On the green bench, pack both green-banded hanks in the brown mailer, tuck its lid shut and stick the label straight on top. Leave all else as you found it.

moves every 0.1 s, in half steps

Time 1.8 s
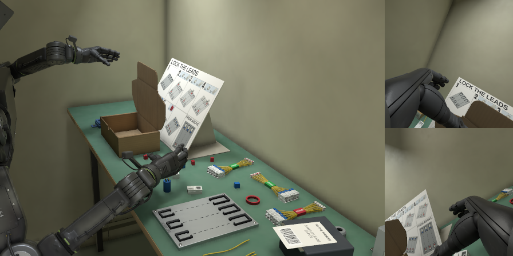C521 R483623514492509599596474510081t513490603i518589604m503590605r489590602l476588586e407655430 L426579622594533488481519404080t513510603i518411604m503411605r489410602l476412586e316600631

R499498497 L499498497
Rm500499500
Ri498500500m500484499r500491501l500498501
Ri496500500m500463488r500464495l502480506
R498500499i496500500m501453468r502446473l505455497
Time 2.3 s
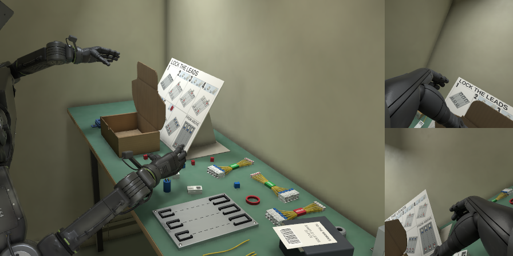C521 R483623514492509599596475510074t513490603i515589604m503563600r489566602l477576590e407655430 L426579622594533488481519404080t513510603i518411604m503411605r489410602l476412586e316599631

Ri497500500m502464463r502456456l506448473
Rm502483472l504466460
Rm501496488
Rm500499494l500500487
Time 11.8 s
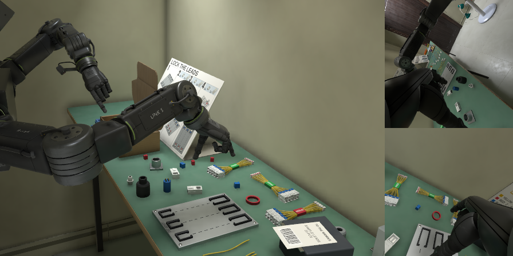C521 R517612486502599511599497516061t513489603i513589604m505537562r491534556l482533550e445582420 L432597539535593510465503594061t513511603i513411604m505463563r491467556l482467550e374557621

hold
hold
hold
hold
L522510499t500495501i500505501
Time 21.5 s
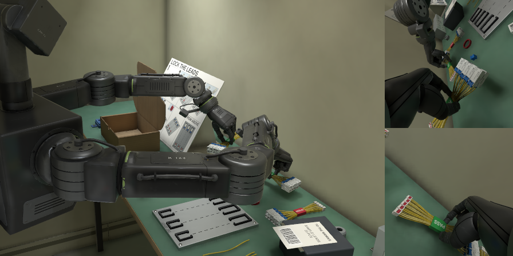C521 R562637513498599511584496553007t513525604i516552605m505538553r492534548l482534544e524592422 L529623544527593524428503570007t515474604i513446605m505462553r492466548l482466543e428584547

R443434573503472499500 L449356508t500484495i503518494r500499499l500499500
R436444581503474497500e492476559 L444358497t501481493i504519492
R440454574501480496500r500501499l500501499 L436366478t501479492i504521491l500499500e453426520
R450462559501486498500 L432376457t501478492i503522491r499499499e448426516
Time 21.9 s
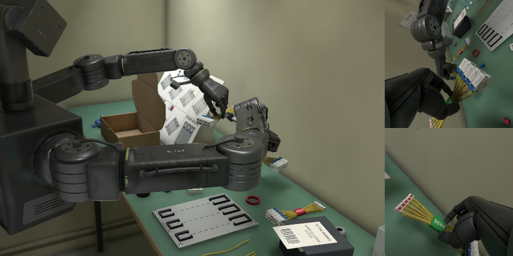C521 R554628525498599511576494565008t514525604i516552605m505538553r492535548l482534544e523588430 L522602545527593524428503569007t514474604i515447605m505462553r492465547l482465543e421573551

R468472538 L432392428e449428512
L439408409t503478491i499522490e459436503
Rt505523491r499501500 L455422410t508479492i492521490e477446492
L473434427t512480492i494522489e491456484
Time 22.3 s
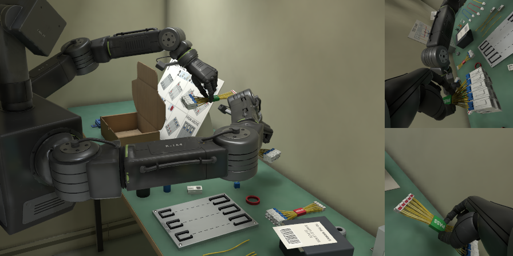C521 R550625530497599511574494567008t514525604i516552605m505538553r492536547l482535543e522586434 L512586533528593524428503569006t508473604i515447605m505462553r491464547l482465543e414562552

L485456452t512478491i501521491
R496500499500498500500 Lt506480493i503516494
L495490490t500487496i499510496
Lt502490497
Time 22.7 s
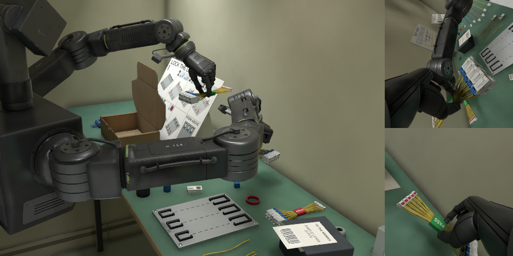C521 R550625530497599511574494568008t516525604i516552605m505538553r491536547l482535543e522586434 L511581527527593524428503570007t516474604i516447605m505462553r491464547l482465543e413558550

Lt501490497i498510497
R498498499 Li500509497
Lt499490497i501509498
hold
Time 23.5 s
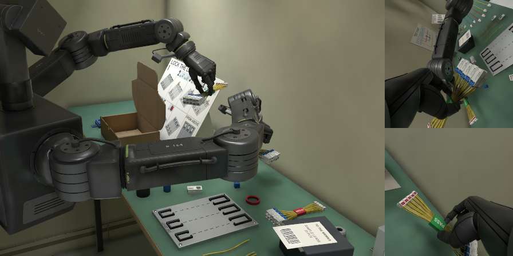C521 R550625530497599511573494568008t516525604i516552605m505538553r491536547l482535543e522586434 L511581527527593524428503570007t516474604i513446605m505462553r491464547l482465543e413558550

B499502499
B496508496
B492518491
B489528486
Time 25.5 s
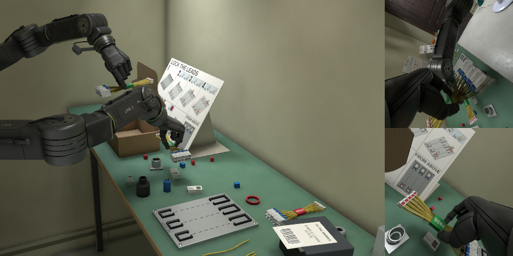C521 R486625529501599512590494542008t516525604i516552605m505538553r491536547l482535543e431586446 L448581539533593514453504588008t513475604i513446605m505462553r491464547l482465543e363558589

B496509495
hold
hold
hold
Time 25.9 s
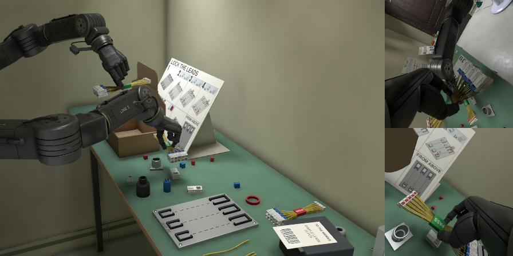C521 R485625529501599512591494541008t516525604i516552605m505538553r491536547l482535543e429586446 L447581538533593514453503588008t513475604i513446605m505462553r491464547l482465543e362558590

hold
hold
hold
hold
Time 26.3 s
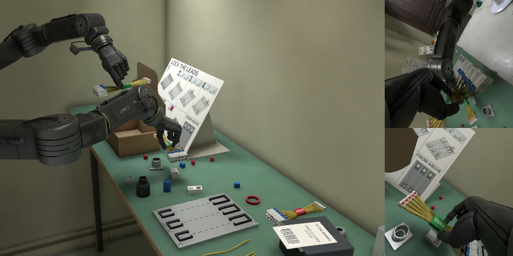C521 R485625529501599512591494541008t516525604i516552605m505538553r491536547l482535543e429586446 L447581538533593514453503588008t513475604i513446605m505462553r491464547l482465543e361558590

L486508521500490500500
L476518545500478500500
L461530575501466503500
R494494504 L451540593501456503500t501488497i502513496e436494562
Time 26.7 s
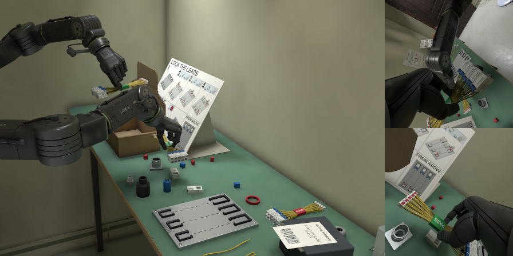C521 R485625529501599512591494542008t516525604i516552605m505538553r491536547l482535543e429586446 L443584545531593518444503582008t513475604i513446605m505462553r491464547l482465543e358557595

R481486519500498500500 L447546604501452503500t500486495i502515494e427492564
R465474539501494498500 L445546608501450503500t501483494i503517493e424492560
R445462566 L445548610501448503500t501481493i503519492e428498555
R434456587501494498500 L443548609501448504500t502478492i503520492e430500548
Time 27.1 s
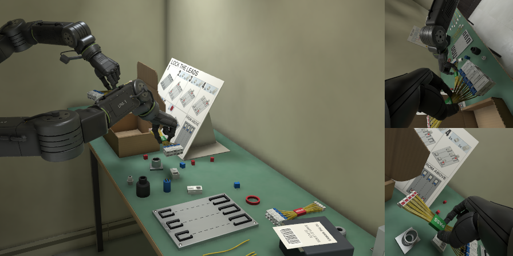C521 R480621535501599512590494544008t516525604i516552605m505538553r491536547l482535543e429585448 L435591562524593526423502564007t512475604i513447605m505462553r491464547l482465543e346556605

R424456603500494500500 L445548610501448504500i503521491e434506545
R421458610 L445548610501448504500t503477491e436508539
R421462612500496500500 L445546608501448503500e439512536
R422464615 L445546608501448503500e442514533
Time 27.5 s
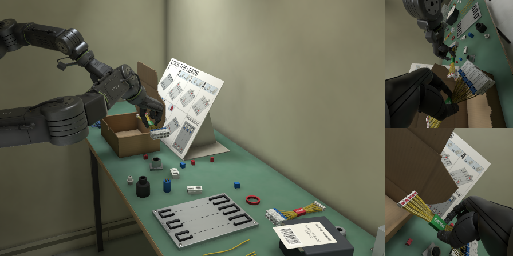C521 R469616550501599512589494546008t516525604i516552605m505538553r491536547l482535543e428581461 L428598578516594531410501543007t512474604i513447605m505462553r491464547l482465543e335557612

R424470615501496498500 L445546608501448503500e445518532
R423476617 L445548608501448503500e448520528
R426486620503496499500 L447548609501448503500
R430498622 L447548609503448503500
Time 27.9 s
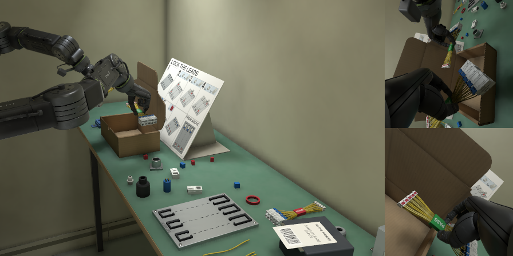C521 R457612571501599512588494547008t516525604i516552605m505538553r491536547l482535543e425578477 L418607597504594534401500513007t512474604i513447605m505462553r491464547l482465543e326560617

R440516623 L447548609502448505500
R452538619501496498500 L448548607502448505500
R473566601 L447548609501448504500e465522515
R495592576 L449546605503450503500
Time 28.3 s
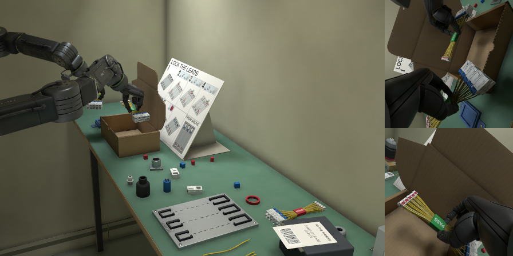C521 R450618589500599512587494549008t516525604i516552605m505538553r491536547l482535543e417581496 L409615615492594534401497485007t512474604i513447605m505462553r491464547l482465543e319565620

R505610546503498499500 L455538592503456503500
R509616522e480558533 L464530572503464503500
R506612506e488556515 L476518545
R503600499 L486508523502488501500
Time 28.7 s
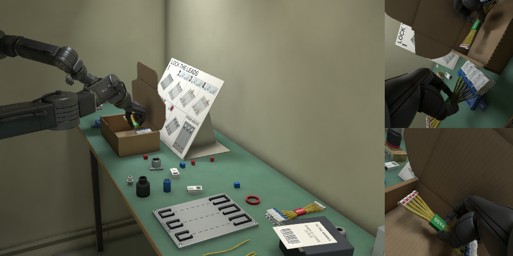C521 R451634594500599512587494549008t516525604i516552605m505538553r491536547l482535543e412590502 L404619626485593533405496468007t512474604i513447605m505462553r491464547l482465543e315568621

R499580496 Lt503485495i502515495
R498560495t502517494i500481492 Lt502491497i501509497
R499538496t501506498i500494498
Rt500499500i501501500
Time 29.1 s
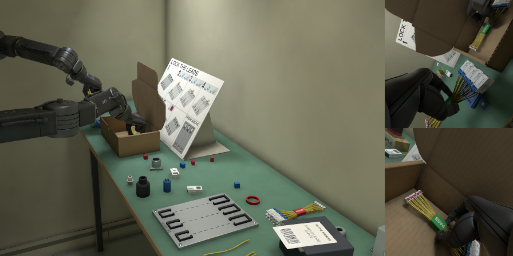C521 R451646594501599513587493549009t517524604i514553605m505538553r491536547l482535543e412596503 L403620627485593533406497466008t513475604i513447605m505462553r491464547l482465543e315568622

R499506497t499499500i502502500
Rt499498500i501502500
Rt500498500i501502500
Rt499494500i501505500m500500502r500499501l500500501
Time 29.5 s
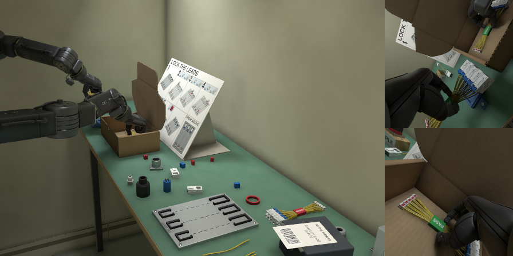C521 R451646594501599513587493549013t516522604i516556605m505538553r491536547l481535543e411596503 L403620627485593533406496466008t513475604i513447605m505462553r491464547l482465543e315568622

Rt498492500i499508500m500499505r500500503
Rt497493500i497508500m500498506r500498505l501498504
Rm500499506r500499503l501497504
Ri498502500m500500505r501498503l501499504
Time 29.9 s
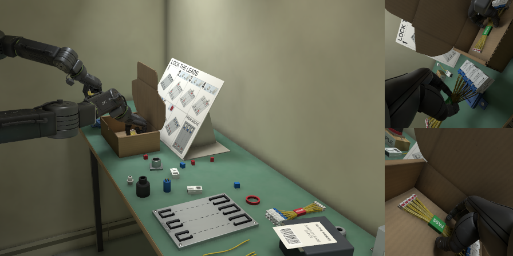C521 R451646594501599513587493549023t514514604i514564605m505536559r491534552l482533547e411596503 L403620627485593533406496466008t513475604i513447605m505462553r491464547l482465543e315568622

Rr501499503l500500503
Rt499500500i499500500
Rm500500501r500500502
Rl500500501
hold
Rr500500501
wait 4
R500498494 L501498496
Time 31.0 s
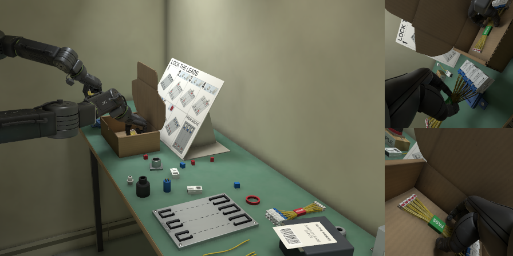C521 R451646594501599513587493549024t513514604i513564605m505536562r492533556l482533550e411596503 L403620627485593533406496466008t513475604i513447605m505462553r491464547l482465543e315568622

R501498492 L502498494
hold
hold
hold
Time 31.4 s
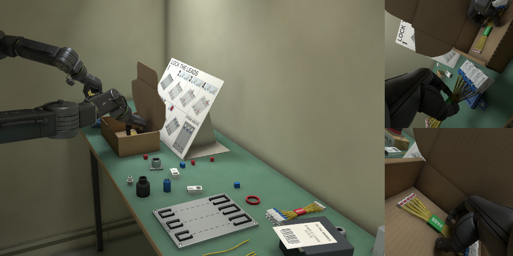C521 R451646594501599513587493549024t513514604i513564605m505536562r492533556l482533550e412596502 L404620627485593533406496466008t513475604i513447605m505462553r491464547l482465543e315568621

Lt500490498
hold
R497496497
R497474497
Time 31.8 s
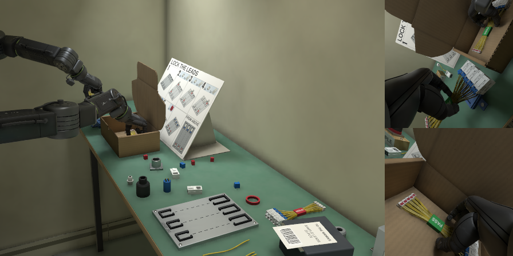C521 R451646594501599513587493549024t513514604i513564605m505536562r492533556l482533550e412596502 L404620627485593533406496466008t513475604i513447605m505462553r491464547l482465543e315568621

R497446497t500502500i500498500
R494412492504500501500i500497500
R491390482508500501500t501510499i501490499m500500499r500500499l501500499e524444468 L499496496
R488374468516498501500t500503500i500498500m500501500r499500500l501500500e540440440 L512488483
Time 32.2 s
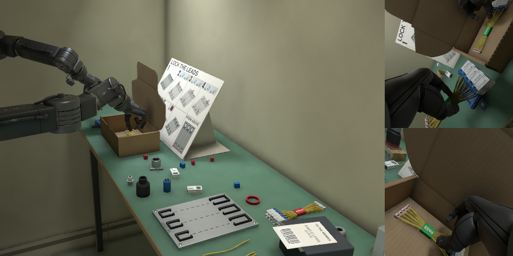C521 R450633593501599515587492549016t513519604i513558605m505536562r492533555l482533549e414591500 L404620627485593533406496466008t513475604i513447605m505462553r491464547l482465543e315568621

R487368453523496502500t500507499i500493499m500500499r500500499e549440415 L531478466500498500500
R492366438529496502500t499498500i499503500m500500501r500500501l500500501e552446399 L553470444
R497366429531494502500 L573468424500498500500
R506368422533494503500t500497501 L588474412
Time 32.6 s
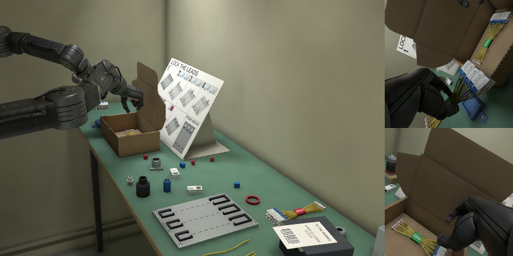C521 R449613585500595530586485549017t512519604i512560605m505536562r492533556l482533550e422582486 L412616619484593532406496465008t512475604i513447605m505462553r491464547l482465543e323564619

R513370420533494503500 L593482403501498498500
R525374417535494504500 L596490402501498498500e614480440
R535378417535494504500 L594500399501496498500t501487496i502512496e615486432
R549380420537494502500 L591514398t501485495i502514495e612494427
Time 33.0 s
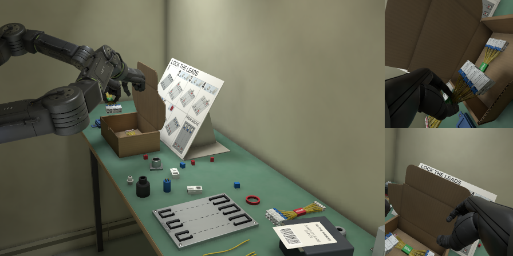C521 R453595574498590544585478549018t513518605i512561605m505536563r492533556l482533550e427578469 L425615606484593532407496464008t512475604i513447605m505462553r491464547l482465543e340561610

R563384429541494504500 L586530399t502482494i503516494e606496420
R578400457545494503500 L569554405501498498500t502481493i503518493e594506425
R589420493547492504500 L549576420501496498500t503479492i504521492e579518437
R582450526542494502500 L528596444t503478491i504522491e561538460
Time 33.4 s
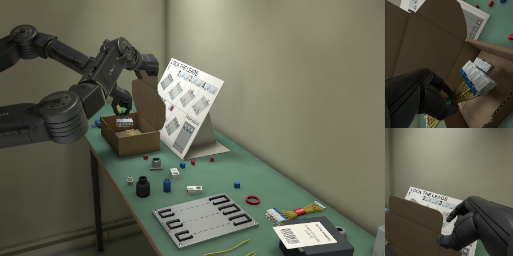C521 R466577567494575565583468545018t513518605i512561605m505536563r492533556l482533550e428578460 L438623590483593532408496462007t512474604i517447605m505462553r491464547l482465543e356561599

R566476548534496501500 L512606470e543548479
R541494546 L502604488t504479492e531560496
R519500532513500500500 L497598497t504480493i502520492
L497580497t503482494i503518494
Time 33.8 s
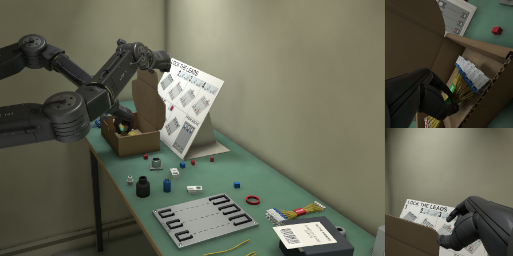C521 R472575574492568573583463543018t513518605i512561605m505536563r492533556l482533550e428581467 L439638587483593532408497461007t513474604i513447605m505462553r491464547l482465543e361568597

L497562497t502489497i502511497
L499538497t501495499i501505499
L498520499t499500500i500500499
Lt500501500i500499500
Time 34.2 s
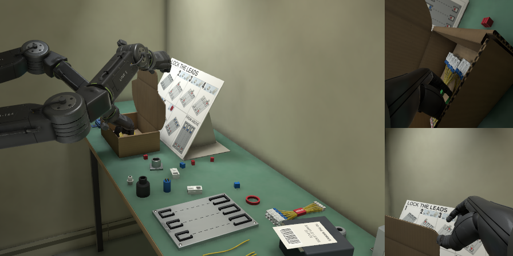C521 R473575574492567574583463542018t513518605i512561605m505536563r492533556l482533550e428581467 L439646587483593532408497461009t513476605i513445605m505462553r491464547l482465543e363573597

Lt500501500i500499500
Lt500502500i500498500
Lt500505500i500496500r500500501
Lt500510500i500491500m500501504l500500502
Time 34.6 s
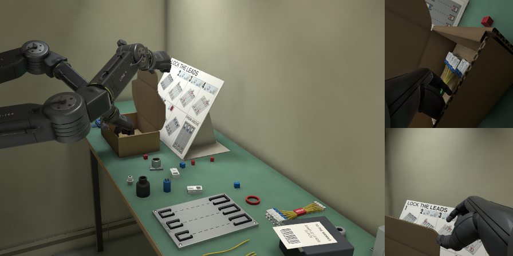C521 R473576574492567574583463542018t513518605i512561605m505536563r492533556l482533550e428581467 L439646587483593532408497462014t513479605i513442605m505462553r491464547l482465543e363574597

Lt500508500m500502506r500502505l500501503
Li500495500m500501507r500501503
Lm500500505r501502504l501502505
Lm500499504r501502503
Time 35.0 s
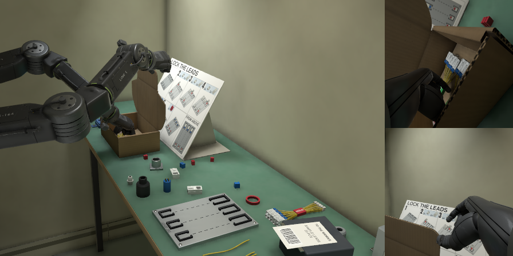C521 R473576574492567574583463542018t513518605i512561605m505536563r492533556l482533550e428581467 L439646587483593532408497461023t513486605i513436605m505464560r492466552l482467548e363574597

hold
Lr500500502
Ll500500501
hold
Lr500499501
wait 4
R496498501
L497500501
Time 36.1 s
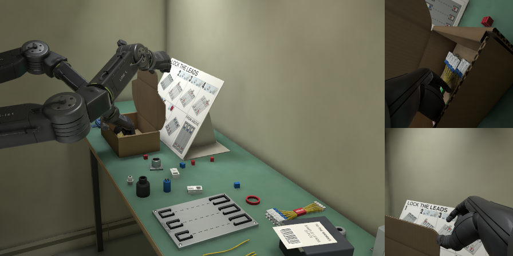C521 R473576574492567574583463542018t513518605i512561605m505536563r492533556l482533550e428581467 L439646587483593532408497461024t513486605i513436605m505463562r492466555l482467550e363574597

hold
hold
hold
R492508510501500498500 L496470499
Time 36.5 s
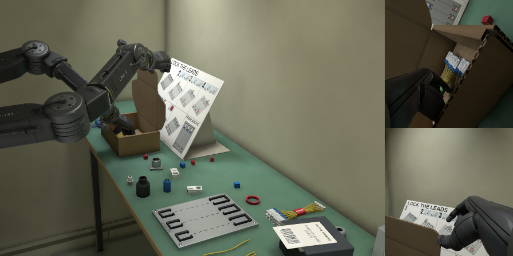C521 R472575575492567574583463542018t513518605i512561605m505536563r492533556l482533550e428581467 L439646587483593532408497461024t513486605i513436605m505463562r492466555l482467550e363574597

R487520519t500504500i500498500 L498438499498500499500t500497500i500503500
R482530528t500507500i500496500 L500402500493498495500t500495500i500504500
R479534531501500498500i500496500 L501384503486496491500t501485497i501514497m500500498r499500499l500500498e468450514
R481536531t500505500i500496500 L500374511476492483500t500498500i500502500m500500501r499500500l501500500e455452525
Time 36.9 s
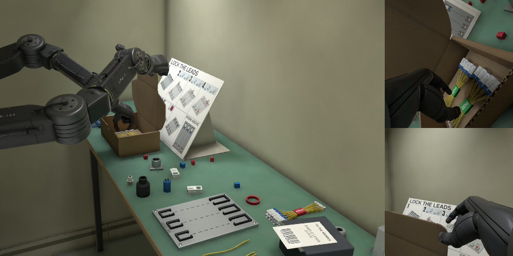C521 R470580579493566574582462542010t513524605i513557605m505536563r492533556l482533550e427583469 L440632587486595528408498461011t513477604i513444604m505463561r492466555l482467549e360568599

R482534528501500498500t500505500i500496500 L499374516467490478500t501489498i501511498m500500499r500500499l500500499e446460534
R486522521t500505500i500496500 L493376527461488474500t499506501i499494501m500500501r500500501l500500501e436470543
Rt500505500i501496500 L485382537459488471500e428478549
R495504502t500505500i501496500 L479388548459488471500i499493501
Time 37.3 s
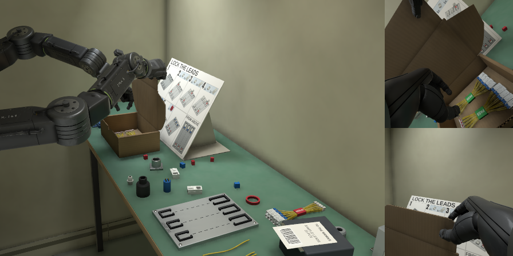C521 R469584582493566575582461542002t513530605i513553605m505536562r492533556l482533550e427585472 L439614591498600508411502455016t512480604i513441605m505463562r492466555l482467550e350562605

Rt500505500i501496500 L472394556459488471500
Rt500505500i500496500 L469400565457488470500
R496500499501500498500t500505499i500496500 L464408572457486470500
R492500497505500493500i500496500 L464420579457486470500
